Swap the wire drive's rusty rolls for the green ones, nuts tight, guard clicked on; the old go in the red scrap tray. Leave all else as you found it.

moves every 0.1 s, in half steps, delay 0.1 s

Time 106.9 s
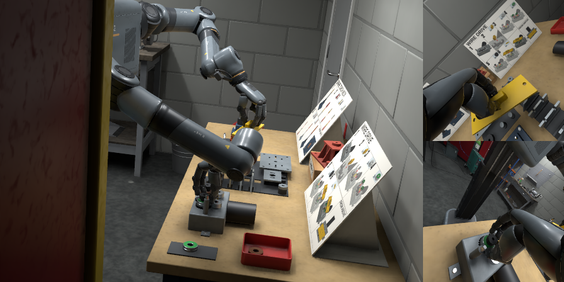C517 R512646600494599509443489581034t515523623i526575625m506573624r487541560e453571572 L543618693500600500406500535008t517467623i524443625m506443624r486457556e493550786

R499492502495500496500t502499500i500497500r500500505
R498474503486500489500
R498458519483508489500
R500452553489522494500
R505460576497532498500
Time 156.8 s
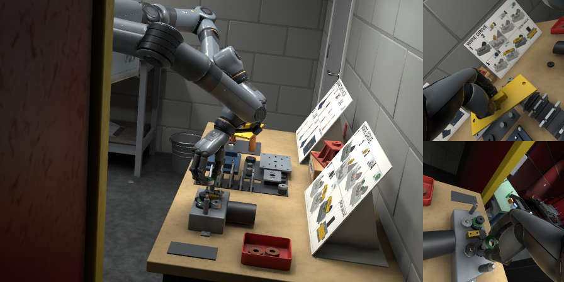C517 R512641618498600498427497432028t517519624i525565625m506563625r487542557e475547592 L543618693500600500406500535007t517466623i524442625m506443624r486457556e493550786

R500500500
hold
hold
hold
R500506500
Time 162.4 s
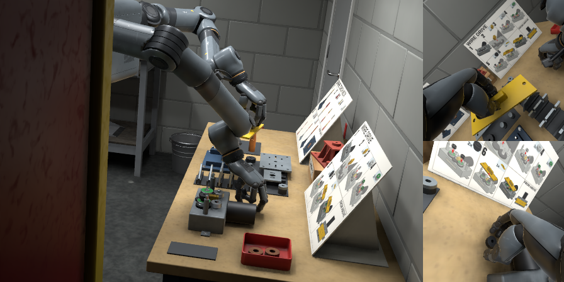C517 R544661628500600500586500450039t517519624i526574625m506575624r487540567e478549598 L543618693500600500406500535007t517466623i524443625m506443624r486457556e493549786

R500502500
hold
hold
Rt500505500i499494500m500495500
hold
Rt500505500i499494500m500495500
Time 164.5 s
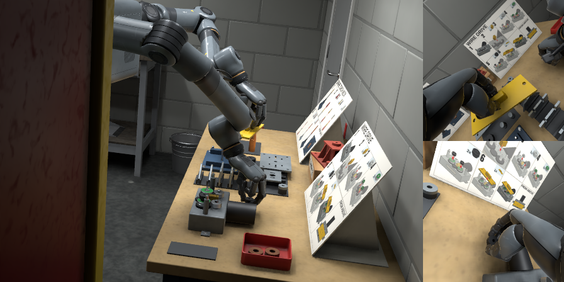C517 R544654628500600500588500452017t516529624i525563625m506563624r487540560e478545596 L543618693500600500406500535007t517466623i524443625m506443624r486457556e493550786

R476388495500460500500
R449414484500440500500e437412437
R412458473500416500500r500501499e422428431
R387488467502400501500e419438438
R379500468500396503500e443428479
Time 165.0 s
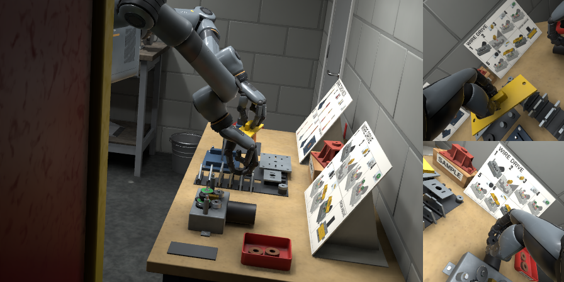C517 R530634624501600499600499505017t516529624i525563625m506563624r487542557e464523582 L543619693500600500406500535007t517466623i524443625m506443624r486457556e493550786

R401508475502408501500
R438524483502432501500
R469532491500454503500
R490528497500476503500
R497516498499490502500
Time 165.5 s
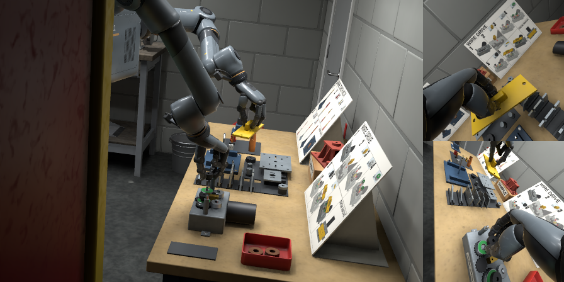C517 R512638619500600500577500564017t516529624i525563625m506563624r487542557e459513582 L543618693500600500406500535007t517466623i524443625m506443624r486457556e493549786

R497508498500496500500
R497502500500498500500
hold
hold
hold
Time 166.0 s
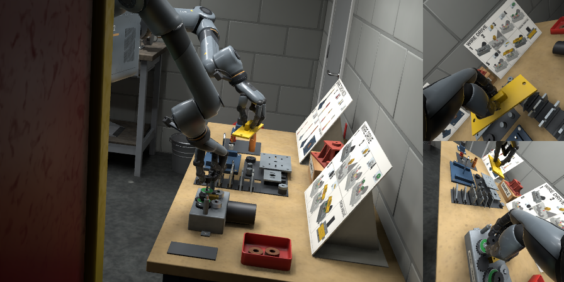C517 R512640619500600500575500566017t516529624i525563625m506563624r487542557e461514583 L543618693500600500406500535007t517466623i524443625m506443624r486457556e493549786

hold
R500506497
R500510497
R498514499
R500516500
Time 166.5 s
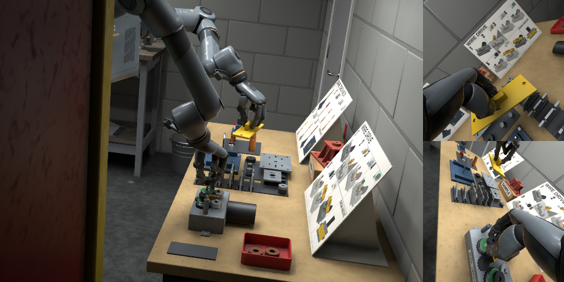C517 R512641619500600500575500566017t516529624i525563625m506563624r487542557e461515582 L543618693500600500406500535007t517466623i524443625m506443624r486457556e493549786

R500516500
R501512498
R500510500
R500506500
R500504500
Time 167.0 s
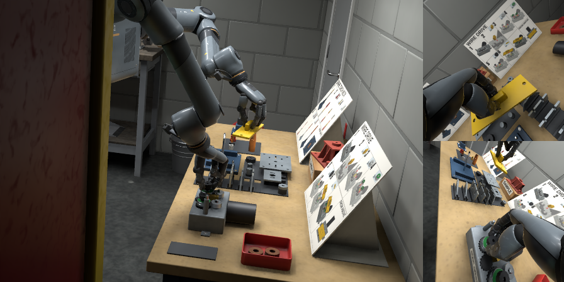C517 R512645619500600500575500566017t516529624i525563625m506563624r487542557e462519581 L543618693500600500406500535007t517466623i524443625m506443624r486457556e493549786

hold
hold
R500500500500526500500t503520494i499488496m500492497r500501499
R500502500500554500500t503521493m500491497
R498502499502572501500m500492497e423578413
R498500496502582501500t504522493
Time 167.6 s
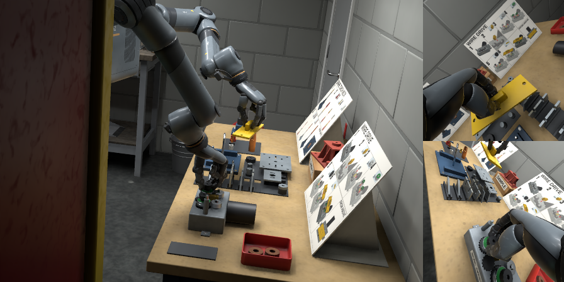C517 R512645619500600500583500556017t516528624i525562625m506562624r486543557e456524573 L543618693500600500406500535007t517466623i524443625m506443624r486457556e493549786

R500500497498592499500e468578466
R501500496498604499500
R500500497498612499500e543550523
R501500496498614499500
R501500496498614499500
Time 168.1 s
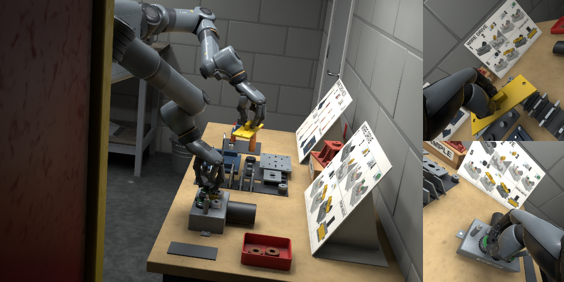C517 R512645619499600501597501476017t517529623i525563625m506562624r486543556e451542566 L543618693500600500406500535007t517466623i524443625m506443624r486457556e493550786

R500500497500614500500
R500500497499614502500
R500500497499614502500
R498500496499614502500
R498500496499612502500e527534543
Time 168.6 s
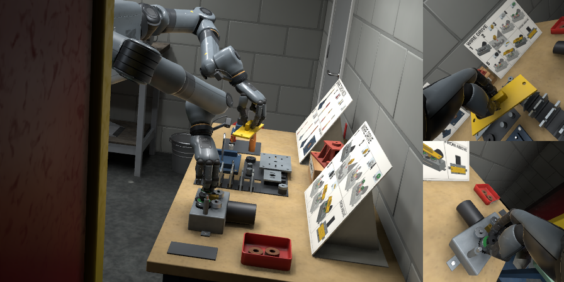C517 R513645619500600501516500401017t518529624i525563625m506562624r486543556e465557578 L543618693500600500406500535007t517466623i524443625m506443624r486457556e493550786

R498500496499612502500e528510542
R497500498500612500500e525498534
R497500498500614500500
R498498496502614501500
R497498498502614501500t501521493i499487496
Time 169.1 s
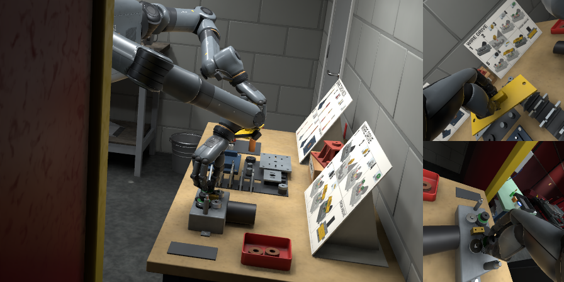C517 R513645618500600499429500429017t518529624i525563625m506562624r486543556e470562587 L544618693500600500406500535007t517466623i524443625m506443624r486457556e493549786

R497500498500614500500
R497498498501614498500e464526465
R498498499501614498500
R498498499500612500500
R498498499501612498500
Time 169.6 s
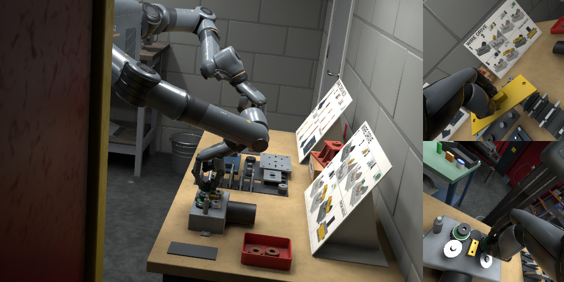C517 R512645618500600500407500537017t515528623i525562625m506562624r486543556e463571581 L543619693500600500406500535007t517466623i524443625m506443624r486457556e493550786

R498498499501606498500
R500498497501586498500
R500498497501558498500t505522493i499489496m500491496
R501498498501528498500
hold
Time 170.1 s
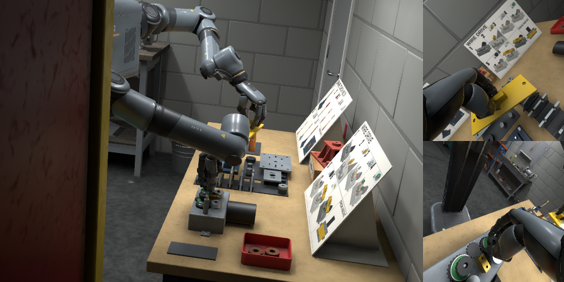C517 R512645618499600500465500594017t515529623i525562625m506563624r486543556e447574569 L543618693500600500406500535007t517466623i524443625m506443624r486457556e493549786

hold
hold
Rt502512497i499493498m500495498
R498498499498502499500t500501500i500499500m500499500
R498498499498504499500t500499500i500501500m500501500
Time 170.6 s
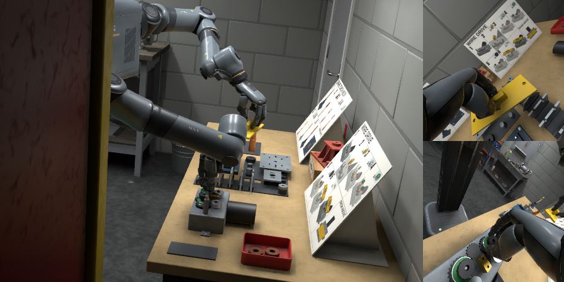C517 R512645618500600500469500595018t516529623i525563625m506563624r486543556e446574569 L543618693500600500406500535007t517466623i524443625m506443624r486457556e493550786

R498498499500504500500t500498500i500501500m500501500
R498500499500504500500t500498500i500502500m500502500
Rt500498500i500502500m500502500
R500500500500502500500t500495499i501507499m500507499r500499503
R500498500500498500500t501496500r500499505
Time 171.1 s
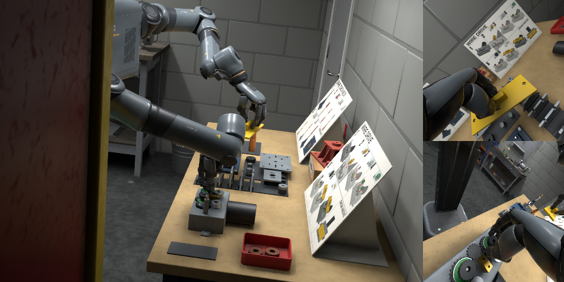C517 R512645618500600500472500596024t516526624i525566625m506566625r486543556e445574568 L543618693500600500406500535007t517466623i524443625m506443624r486457556e493550786

R501490498500472500500i500504500m500504500r500499505
R501484498500440500500i500501500r500499505
R502484501501410498500r500499505
R502490501500392500500r500499504
R500494503500388500500r500499503
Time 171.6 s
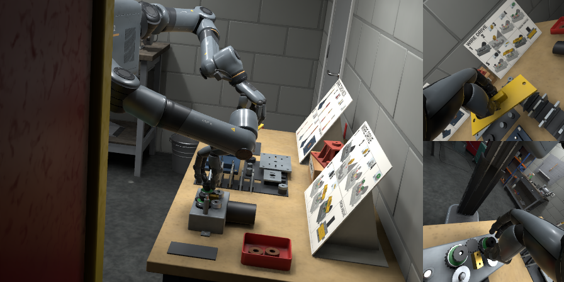C517 R512643618501600501429500571033t517522624i526571625m506572625r487541565e453572573 L543618693500600500406500535007t517466623i524443625m506443624r486457556e493550786

R500498503498386499500
R499500502498386499500
R500498500497386500500
R500498503497384500500e537446528
R500500503498386499500
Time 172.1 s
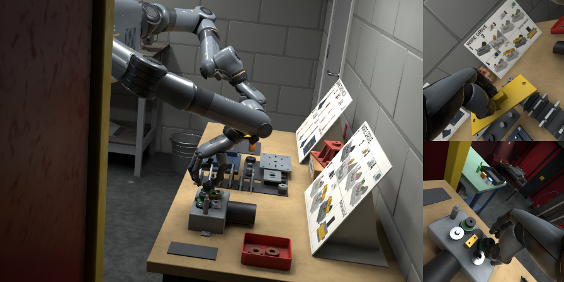C517 R513642618500600501404501474033t517522624i526571625m506571625r487540567e468565585 L543618693500600500406500535007t517466623i524443625m506443624r486457556e493550786

R500500500500386500500
R500498500500386500500
R498498499498388499500
R497498500498388499500
R497500500500388500500e487444478
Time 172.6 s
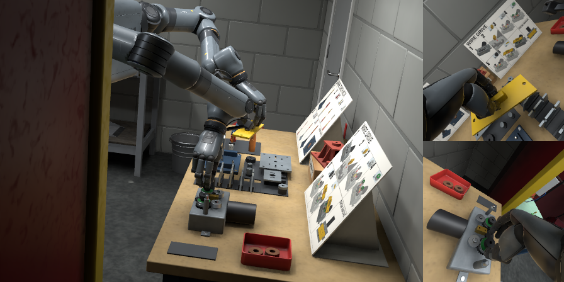C517 R513642618500600500476500403033t517522624i526571625m506571625r487540567e471552585 L543618693500600500406500535007t517466623i524443625m506443624r486457556e493550786

R499500502500388500500
R499498502500388500500
R498498499500388500500
R498498499501388498500
R498500499501390498500
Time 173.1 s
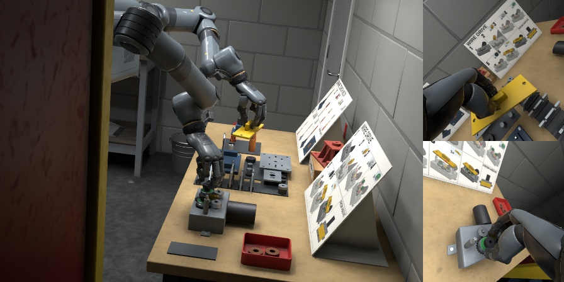C517 R512642619499600500573500432033t517522624i526571625m506571625r487540567e464537577 L543618693500600500406500535007t517466623i524443625m506443624r486457556e493549786

R498500499500388500500
R498500499500388500500
R500502497502390501500e468464489
R501508498503394500500e507460518
R506510499504410498500
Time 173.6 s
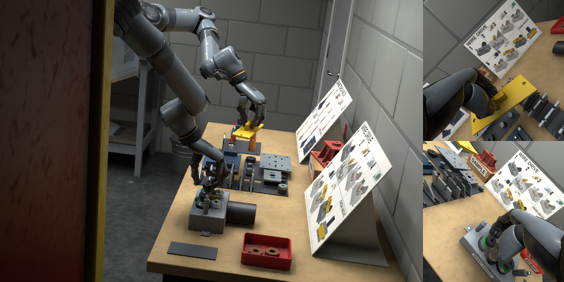C517 R511643619499600499598501520033t517522624i526571625m506571625r487540567e452527569 L543618693500600500406500535007t517466623i524443625m506443624r486457556e493550786

R508512499501430498500
R507508498500462500500
hold
R498500499
R498500499500500500500
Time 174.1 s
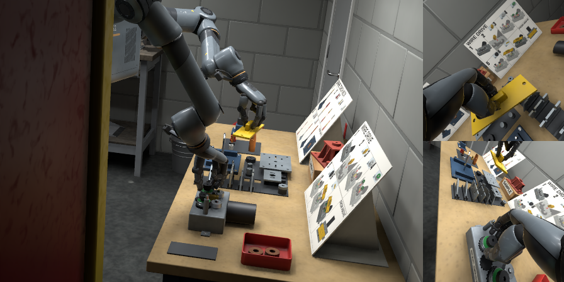C517 R512645618500600500575500567032t517522624i526570624m506571625r487540567e461519579 L544619693500600500406500535007t517466623i524443625m506443624r486457556e493549786

hold
hold
R502500501
hold
Rt500505500i500496500m500495500
